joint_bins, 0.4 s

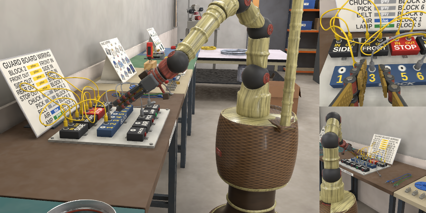R joints -30 -1 48 82 -75 41 107, 701 184 972, 73 -30 -61, -37 -93 2, 25. Torso joints 89. Base. Camera 851 1497 1322, -22 -94 -27, -97 23 1

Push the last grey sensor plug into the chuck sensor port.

130 144 87 123 198 159 39 47 128 128 128 128
